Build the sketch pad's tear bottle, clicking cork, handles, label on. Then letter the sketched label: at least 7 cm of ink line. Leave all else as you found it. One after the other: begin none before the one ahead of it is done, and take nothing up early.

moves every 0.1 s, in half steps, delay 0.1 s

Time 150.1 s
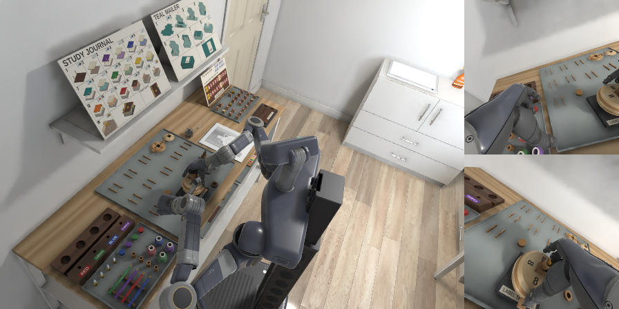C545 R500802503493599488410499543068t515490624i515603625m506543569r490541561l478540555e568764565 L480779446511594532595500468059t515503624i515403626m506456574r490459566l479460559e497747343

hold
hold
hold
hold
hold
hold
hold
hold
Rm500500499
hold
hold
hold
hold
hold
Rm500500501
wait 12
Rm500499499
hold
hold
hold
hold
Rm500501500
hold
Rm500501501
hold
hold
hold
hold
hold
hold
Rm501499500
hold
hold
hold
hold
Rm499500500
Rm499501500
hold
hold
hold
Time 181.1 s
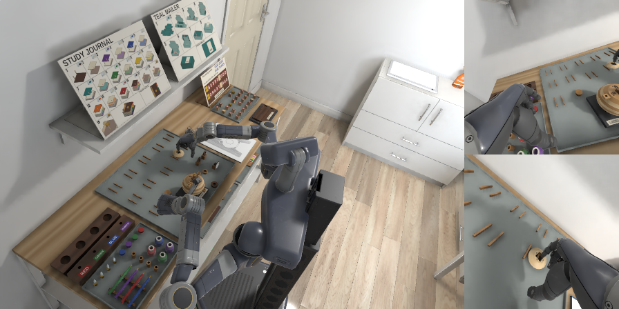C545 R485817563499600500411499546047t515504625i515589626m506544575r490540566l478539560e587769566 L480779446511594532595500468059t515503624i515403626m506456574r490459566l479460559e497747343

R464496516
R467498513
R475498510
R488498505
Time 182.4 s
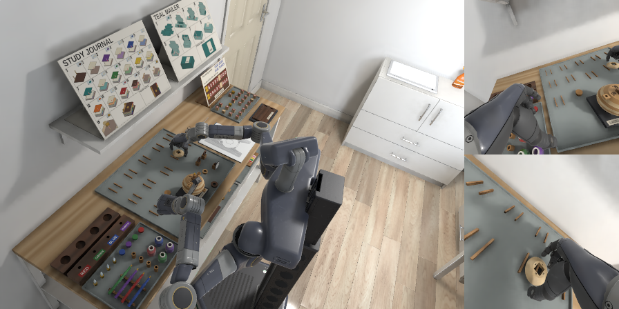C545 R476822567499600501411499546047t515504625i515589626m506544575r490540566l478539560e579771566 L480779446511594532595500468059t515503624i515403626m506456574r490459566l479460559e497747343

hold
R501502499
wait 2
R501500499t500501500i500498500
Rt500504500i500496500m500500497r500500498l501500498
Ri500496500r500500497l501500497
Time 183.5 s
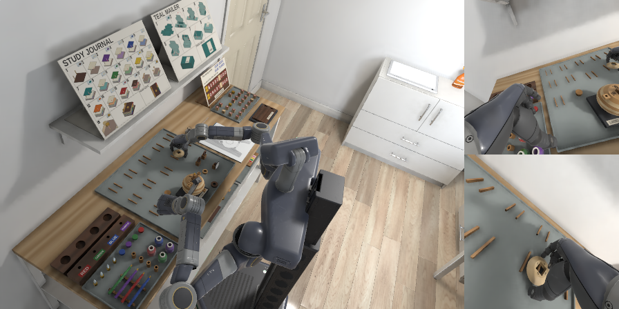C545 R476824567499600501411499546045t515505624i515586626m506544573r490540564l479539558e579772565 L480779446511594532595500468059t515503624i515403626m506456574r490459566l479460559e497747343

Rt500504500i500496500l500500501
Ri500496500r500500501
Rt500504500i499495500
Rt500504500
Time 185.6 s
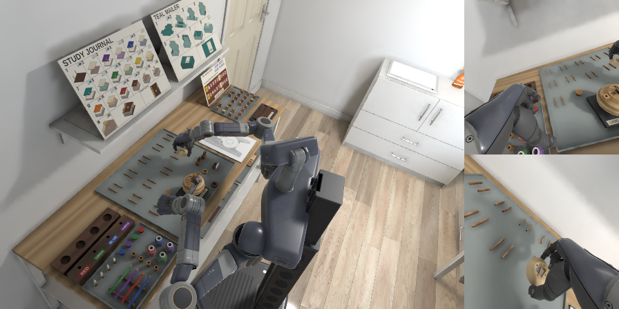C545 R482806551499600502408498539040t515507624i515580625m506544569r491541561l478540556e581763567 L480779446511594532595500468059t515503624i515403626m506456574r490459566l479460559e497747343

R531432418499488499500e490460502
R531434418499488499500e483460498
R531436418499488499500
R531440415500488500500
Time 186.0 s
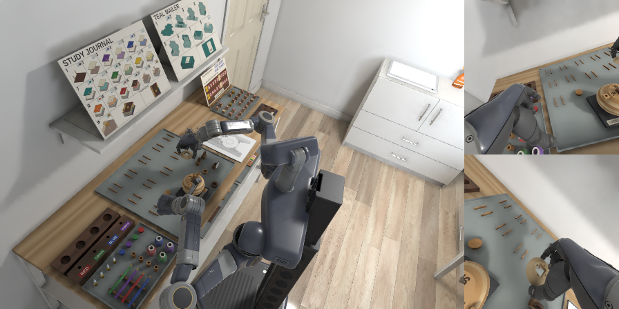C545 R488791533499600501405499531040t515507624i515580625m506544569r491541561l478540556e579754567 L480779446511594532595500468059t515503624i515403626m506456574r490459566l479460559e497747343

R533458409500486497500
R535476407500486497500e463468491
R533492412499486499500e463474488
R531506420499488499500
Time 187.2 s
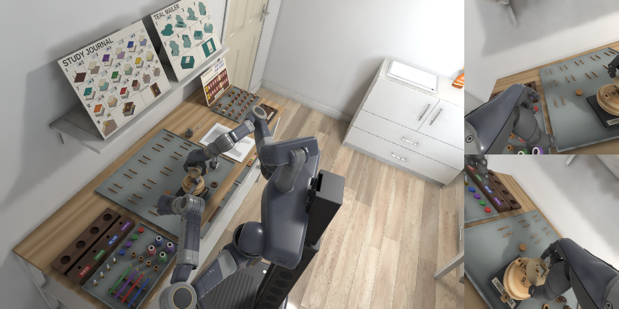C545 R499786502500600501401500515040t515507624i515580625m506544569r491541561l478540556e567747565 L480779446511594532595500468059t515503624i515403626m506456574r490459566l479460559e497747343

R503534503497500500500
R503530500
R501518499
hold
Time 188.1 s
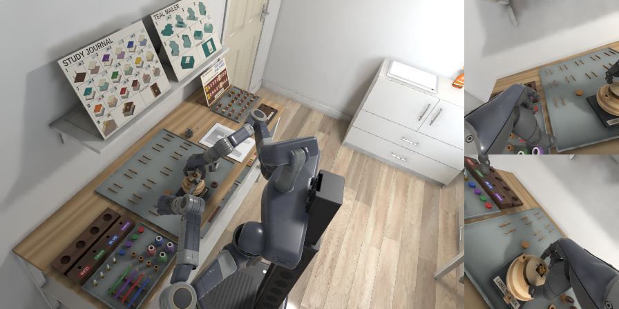C545 R500794503500600500401500515040t515507624i515580625m506544569r491541561l478540556e568752565 L480779446511594532595500468059t515503624i515403626m506456574r490459566l479460559e497747343

R501512499501500501500
R501512499
R503506500
R503502500
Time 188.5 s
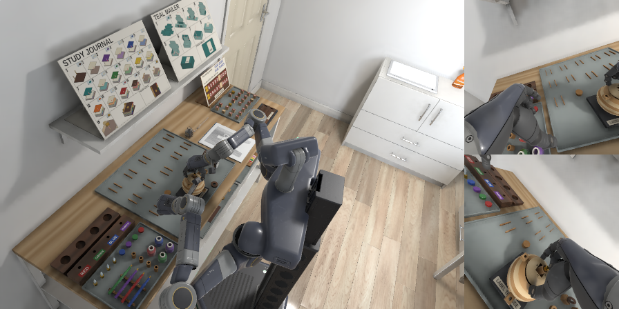C545 R499796503499600501401499515040t515507624i515580625m506544569r491541561l478540556e568752565 L480779446511594532595500468059t515503624i515403626m506456574r490459566l479460559e497747343

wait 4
R503500500
hold
hold
Rt500504500i500497500
Rt500501500i500499500
Rt500499500i500501500
Rt500497500i500502500
Rt500496500i500503500
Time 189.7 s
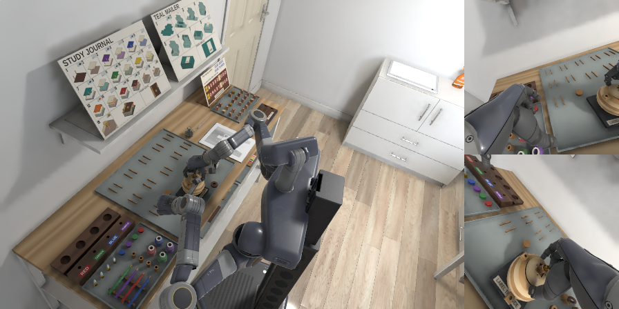C545 R500797503499600501401499515041t515506624i515581625m506544568r491541561l478540556e568753565 L480779446511594532595500468059t515503624i515403626m506456574r490459566l479460559e497747343

Rt500495500i500504500
Rt500498500i500507500m500500503r500500502l500500502
Rt500501500l500499503
Rm500500504
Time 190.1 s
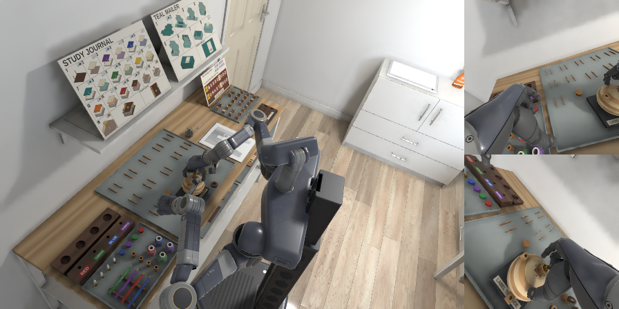C545 R500797503499600501401499515048t515502624i515587625m506544569r491541562l478540556e568753565 L480779446511594532595500468059t515503624i515403626m506456574r490459566l479460559e497747343

Rm500500504r500500502l501499502
Rm500500505
Rm500500505r499500502
Rm500500504l500500501
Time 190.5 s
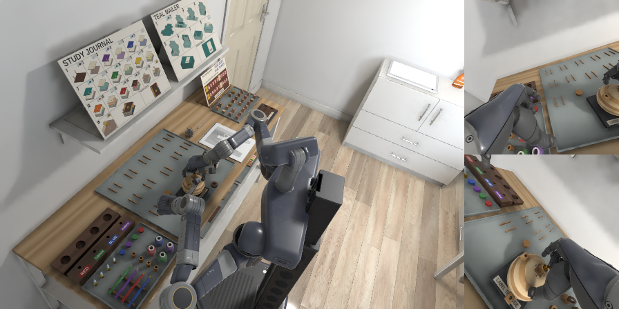C545 R500797503499600500401499515047t515504624i515589625m506544574r491541564l479539559e568753565 L480779446511594532595500468059t515503624i515403626m506456574r490459566l479460559e497747343

Rm501500500
R503488503m500500498r500500501
R508476512
R518482537
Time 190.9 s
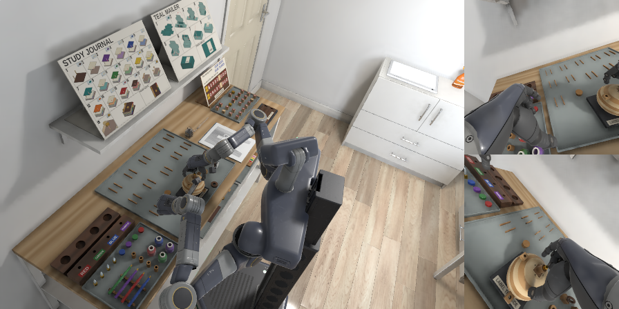C545 R500795503499600500401499515047t515504624i515589625m506544575r490541566l479539560e569752566 L480779446511594532595500468059t515503624i515403626m506456574r490459566l479460559e497747343

R529496564
R533520578500498500500e607532507
R534540579e610538500
R531552576e603546490
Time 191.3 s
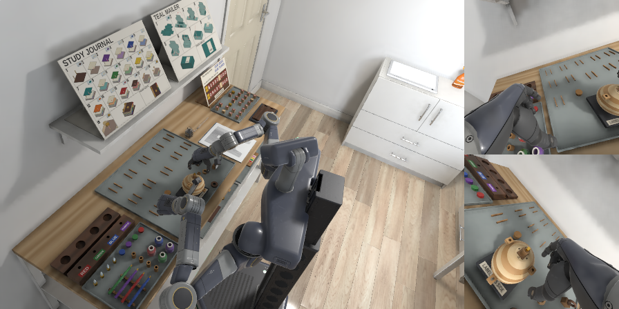C545 R506797517499600501401499514047t515504624i515589625m506544575r490541566l479539560e585756568 L480779446511594532595500468059t515503624i515403626m506456574r490459566l479460559e497748343

R529558572e592550481
R529558569e584544476
R527550562e571530475
R521536546e547520480
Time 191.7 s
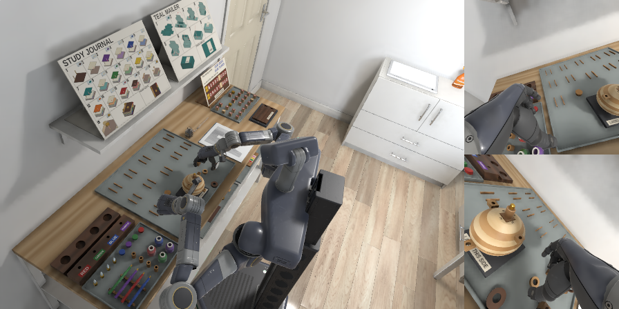C545 R512809533499600500401499514047t515504624i515589625m506544575r490541566l479539560e607766564 L480779446511594532595500468059t515503624i515403626m506456574r490459566l479460559e497747343

R514524529
R506512514
hold
hold
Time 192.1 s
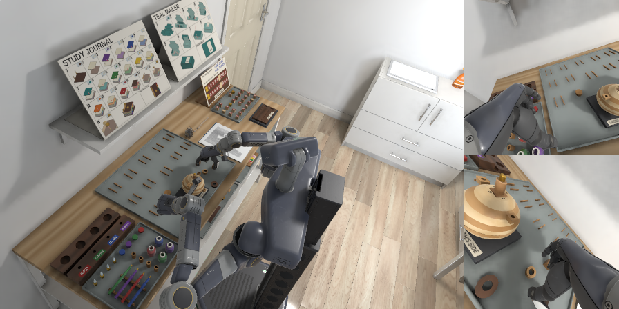C545 R514814539499600501401499514047t515504624i515589625m506544575r490541566l479539560e615769561 L480779446511594532595500468059t515503624i515403626m506456574r490459566l479460559e497747343

R503498497
Ri500501500
Rt500499501i501503501m500500504
Rt500494500i504509500m499505522
Rt501488500i506513500m499525542
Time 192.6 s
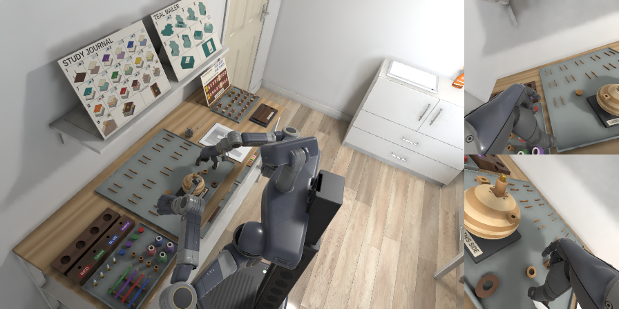C545 R514814539499600501401499514048t515504624i515590626m506543575r490541566l479539560e615769561 L480779446511594532595500468059t515503624i515403626m506456574r490459566l479460559e497747343

Rt501486498i507513498m500549544
Ri506509498m501559528
Ri503504499m501539509
Rm501520501
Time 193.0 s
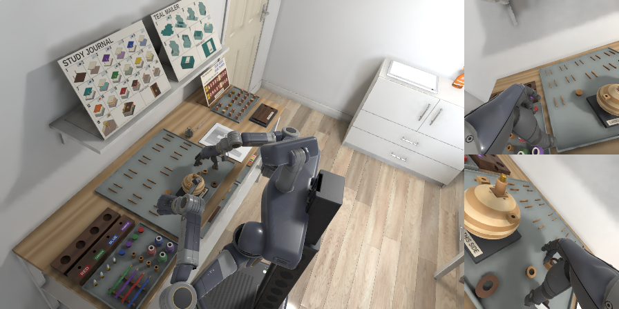C545 R514814539499600501401499514090t515490623i522604624m505586625r490541566l479539560e615769561 L480779446511594532595500468059t515503624i515403626m506456574r490459566l479460559e497747343

hold
hold
hold
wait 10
R501502499500498500500t500506502i500497501m500497500
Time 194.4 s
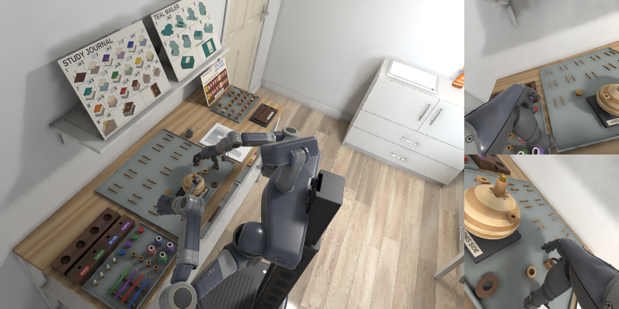C545 R514814539499600501401499514096t515488623i523606624m506606626r490541566l479539560e615769561 L480779446511594532595500468059t515503624i515403626m506456574r490459566l479460559e497747343

Rt500516502i500489502m500489500
R500504500t500517501i500488501m500488500
R500504500i500488500m500489500
R501504499t500509499i500491499m500488499
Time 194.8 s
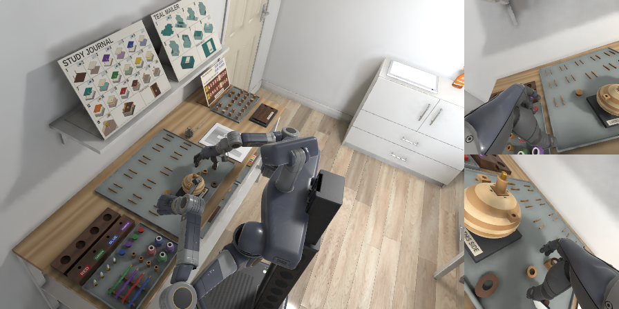C545 R514815539500600501401499513076t516504625i523595626m506596626r490541566l479539560e615770561 L480779446511594532595500468059t515503624i515403626m506456574r490459566l479460559e497747343

R501504499t499513500i500489500m500488500
R501504499t500509500i500488500m500488500
R503504500t500506500i500488500m500488500
R503504500499500499500t500503500i500495500m500495500
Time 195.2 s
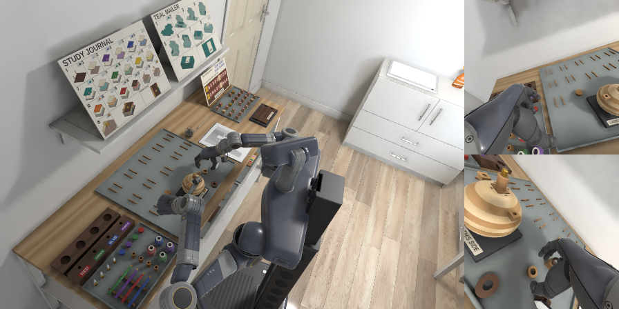C545 R514816539500600501401499513051t515515624i523581625m506582625r490541566l479539560e615771560 L480779446511594532595500468059t515503624i515403626m506456574r490459566l479460559e497747343

R500502500i500496500m500495500
R500502500t499500500i500499500m500499500
R501504499t500503500i500497500m500497500r500500498l500500498
R501504499t500501500i500499500m500499500r500499500l500500499
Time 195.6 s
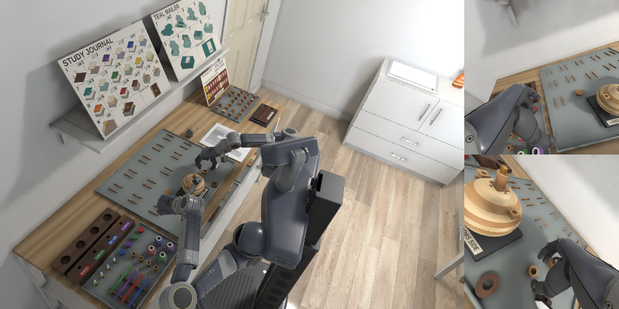C545 R514817539500600500401500513044t515517624i523576625m506576625r490541566l479539560e615771560 L480779446511594532595500468059t515503624i515403626m506456574r490459566l479460559e497747343

R501504499t501504500i500498500m500498500r500500499l500500498
R501504499t501500500i501500500m500501500r500500501l501500501
R503504500t500499500
R501504501t500499500i500501500m500501500r500500501
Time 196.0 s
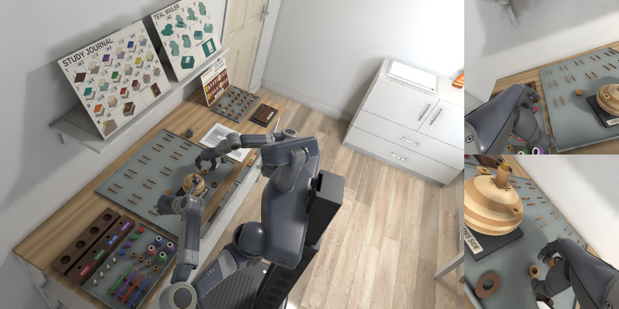C545 R514818539500600500401500513041t515519624i524575625m506575625r490540565l479539559e615772560 L480779446511594532595500468059t515503624i515403626m506456574r490459566l479460559e497747343

R500506500
R501510499
R501516499
R501518499
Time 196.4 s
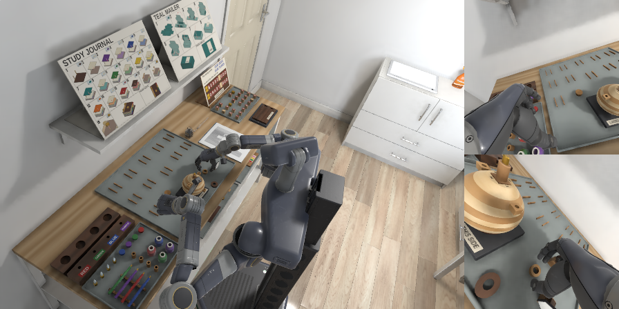C545 R514820539500600500401500513042t515518624i523575625m506576625r490540566l479539560e615773560 L480779446511594532595500468059t515503624i515403626m506456574r490459566l479460559e497747343

R501518499
R501512499
hold
hold
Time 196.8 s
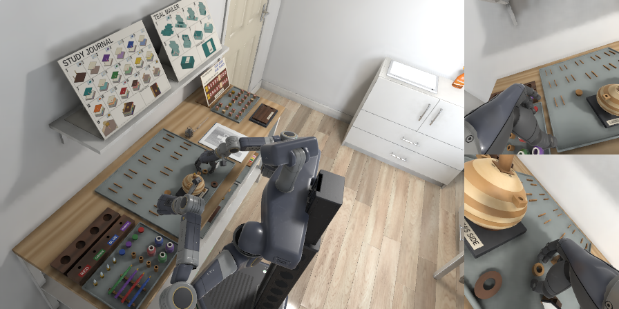C545 R514824539500600500401500513042t515518624i523575625m506576625r490540566l479539560e615775559 L480779446511594532595500468059t515503624i515403626m506456574r490459566l479460559e497747343

hold
Rt500505500i500495500m500495500
hold
Rt500505500i500495500m500495500
Rt500504500i500495500m500495500
Rt500504500i500495500m500495500
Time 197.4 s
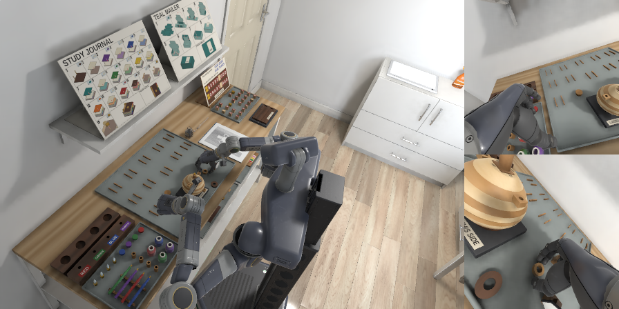C545 R514823539500600500401500513033t515523624i523571625m506571625r490540566l479539560e615775559 L480779446511594532595500468059t515503624i515403626m506456574r490459566l479460559e497747343

Rt500504500i500495500m500495500
Rt500504500i500495500m500495500
Rt499504500i500495500m500495500
Rt499500500i500495500m500495500
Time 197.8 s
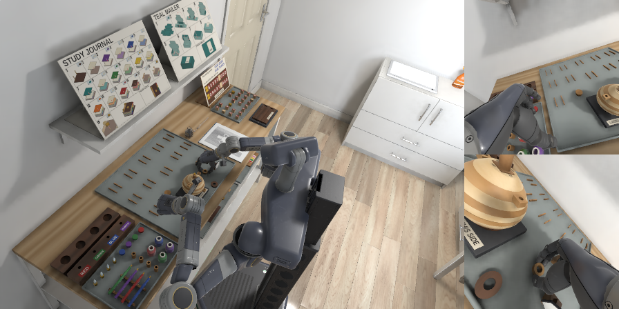C545 R514823539500600500401500513023t516527625i523565626m506565625r490540566l479539560e615775559 L480779446511594532595500468059t515503624i515403626m506456574r490459566l479460559e497747343

Rt500503499i500499499m500499499
Rt501508498i500498499m500498498r500500498l500500499
Rt502513497i499497499m500497498r500500497l500500497
Ri499496499l501500497
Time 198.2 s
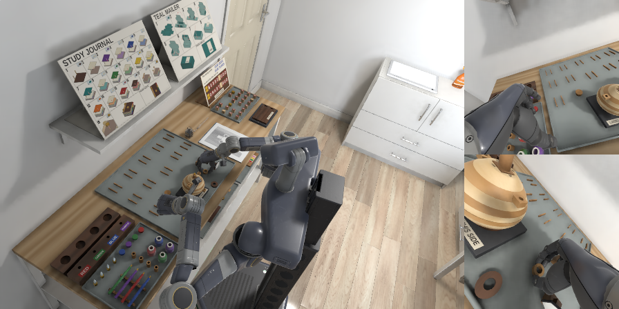C545 R514823539500600500401500513022t515527624i524563625m506564625r490540566l479539559e615775559 L480779446511594532595500468059t515503624i515403626m506456574r490459566l479460559e497747343

Ri499495499m500495499r500500497
Rm500494498r500500497l501501497
hold
Rr500500497
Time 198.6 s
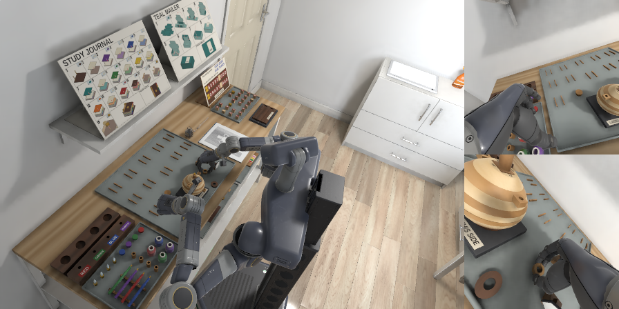C545 R514823539500600500401500513020t516529624i524563626m507564625r490540562l479539556e615775559 L480779446511594532595500468059t515503624i515403626m506456574r490459566l479460559e497747343

R501490499t500510498r500500497l500500498
R501474496
R498452485r500501497l500500498e485470514
R490434469e467460522
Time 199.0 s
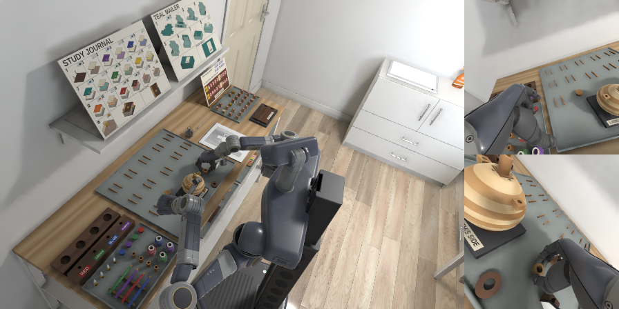C545 R514821539500600500401500513020t515528624i524563626m507564625r490540559l479540553e615774559 L480779446511594532595500468059t515503624i515403626m506456574r490459566l479460559e497747343

R483424453e449458527
R481420443i500498499r499501499l500501499e433454526
R481416440e429450525
R481416440499498501500e426444517
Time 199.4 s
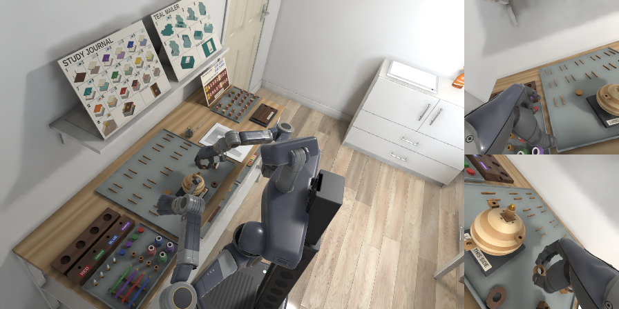C545 R511805530500600500401500513018t516529624i523561625m507564625r490541557l479540552e605765565 L480779446511594532595500468059t515503624i515403626m506456574r490459566l479460559e497747343

R480418439r500502499l500501499e423440511 Le500498500
R478422437499500501500e420436506
R478438432
R475462426
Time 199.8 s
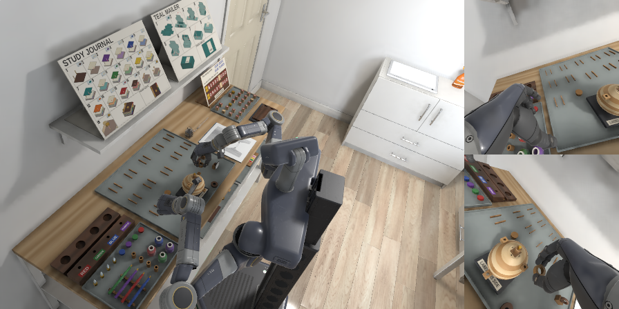C545 R506787516499600500401499513018t516529624i524561625m507564625r490543556l478542551e588751568 L480779446511594532595500468059t515503624i515403626m506456574r490459566l479460559e497747343

R478486435500500503500
R486502455
R496506478e470506495
R501504493e486512498
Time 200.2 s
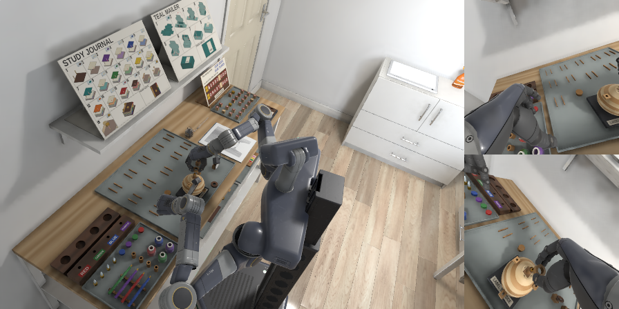C545 R501783503498600500401498513018t516529624i524561625m507564625r490543556l478542551e572744565 L480779446511594532595500468059t515503624i515403626m506456574r490459566l479460559e497747343

hold
hold
hold
R500504497503500497500
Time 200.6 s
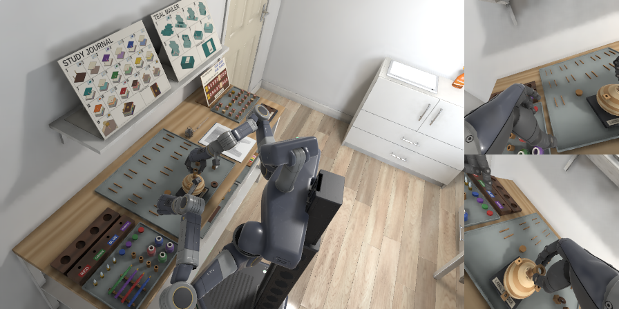C545 R501784502498600500401498513018t516529624i524561625m507564625r490543556l478542551e570746565 L480779446511594532595500468059t515503624i515403626m506456574r490459566l479460559e497747343

R497510495505500497500
R500514494504500498500
R501514496
R501508499
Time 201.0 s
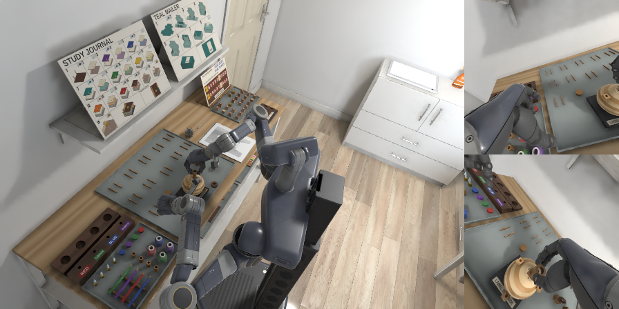C545 R500786502500600502401500513018t516529624i524561625m507564625r490543556l478542551e567745565 L480779446511594532595500468059t515503624i515403626m506456574r490459566l479460559e497747343

hold
R503500500
hold
R503500500
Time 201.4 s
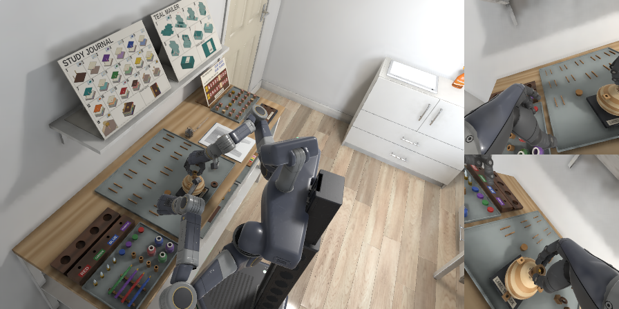C545 R500787501500600502401499513018t516529624i524561625m507564625r490543556l478542551e567745565 L480779446511594532595500468059t515503624i515403626m506456574r490459566l479460559e497747343

R503506500501500501500t501509497i500499500m499493497
R503510497503500503500
R503514497
R503516500
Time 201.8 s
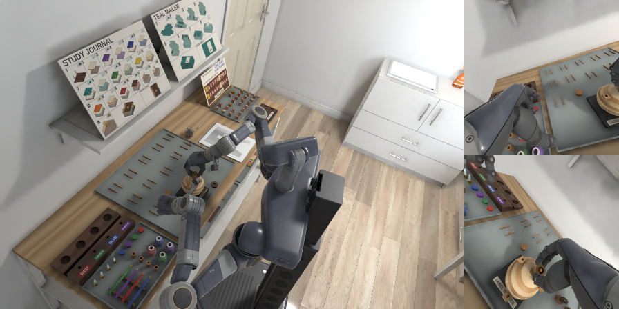C545 R500789501499600503401498513018t517529624i524561625m506564625r490543556l478542551e567746565 L480779446511594532595500468059t515503624i515403626m506456574r490459566l479460559e497747343

R503516500
R501514499
R501510499
hold
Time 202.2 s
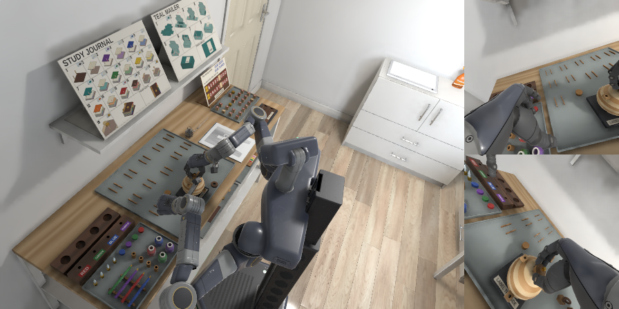C545 R500792501499600503401498513018t517530624i524561625m506564625r490543556l478542551e567748565 L480779446511594532595500468059t515503624i515403626m506456574r490459566l479460559e497747343

hold
Rt498509498
Rt499506498m500495498
Rt500502500i500499500m500498500
Rt501499500i500501500m500501500
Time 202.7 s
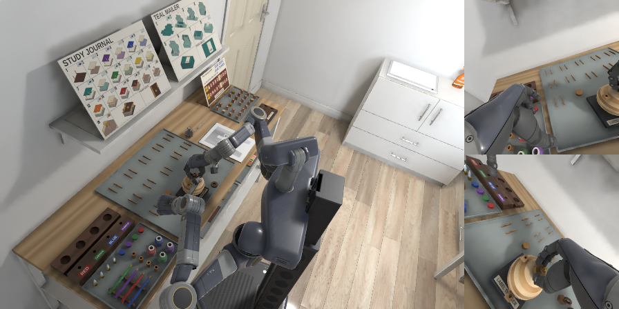C545 R500793501499600503401498513018t516529624i524561625m506564625r490543556l478542551e567748565 L480779446511594532595500468059t515503624i515403626m506456574r490459566l479460559e497747343

Rt501498500i500503500m500502500
Rt500497500i500504500m500503500
Rt500496500i500505500m500504500
Rt499496500i500507500m500505500r500498504l500499504
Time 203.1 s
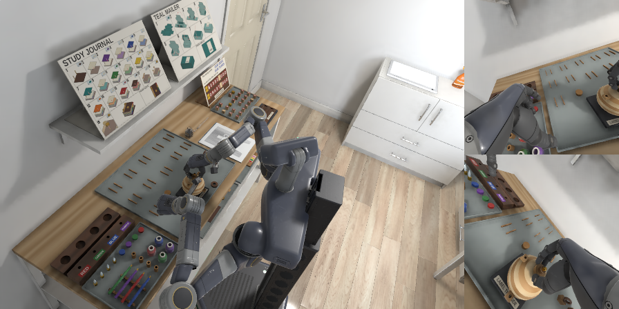C545 R500793501499600503401498513023t517527624i524563625m506567625r490543556l478542551e567748565 L480779446511594532595500468059t515503624i515403626m506456574r490459566l479460559e497747343

Rt499497500i500506500l500499503
Rr500498507l501498506
Rt499499500r500500504l500499502
Rr500500504l500500502
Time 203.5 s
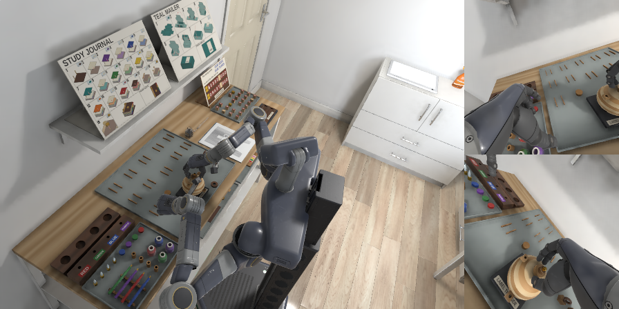C545 R500793501499600503401498513032t516523624i524570625m506571625r490541560l478540554e567748565 L480779446511594532595500468059t515503624i515403626m506456574r490459566l479460559e497747343

Rr500500502l500500502
Rr500500502
Rr500500502
Rl501500502
R503496500t499495500i500505500m500504500r500499501
R503480500r500499501
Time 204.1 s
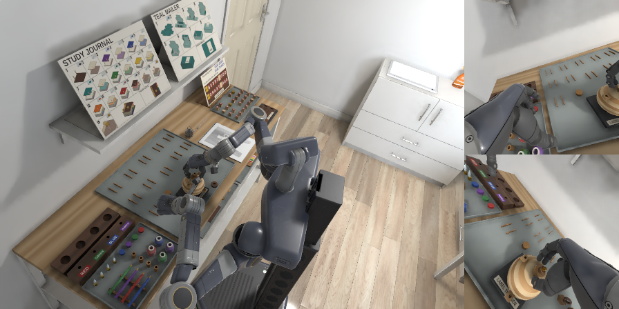C545 R500793501499600503401498513033t516523624i524571625m506572625r490541565l478540558e567748565 L480779446511594532595500468059t515503624i515403626m506456574r490459566l479460559e497747343

R503462500l500499501e503480500 L500498497
R507450504500494500500t500498500e516476501 L493494483503502500500
R515448508500488500500e522502506 L485490465507506498500
R525466514499480499500m500501500e532544512 L471484439514510496500
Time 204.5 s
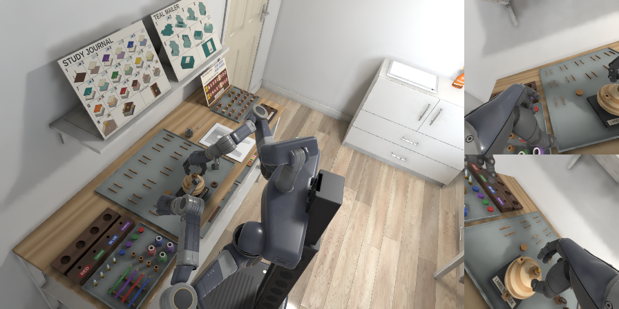C545 R501786502498600503401498511042t515518624i524576625m506575625r490540566l479539560e568745565 L479779445511594533594500467059t515503624i515403626m506456574r490459566l479460559e499748341

R534488519499470499500e547564513 L459480417520512496500
R537498522499466499500e562556512 L452478406521512495500
R537500525500466500500 L451478405521514495500
R537500525500466500500 L450478406520516496500
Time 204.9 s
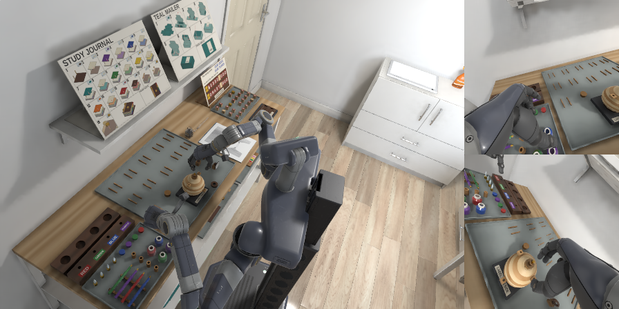C545 R507781506499600502400499491043t515518624i524576625m506576625r490540566l478539560e579755567 L471775429518588544592502460059t515503624i515403626m506456574r490459566l479460559e514763329

R535500524500466497500 L450478406520516496500
R535508524500468497500 L453480409520514496500e514534502
R534516522499468499500 L454482410520514496500e502516504
R535532521499470499500 L456484415517514496500
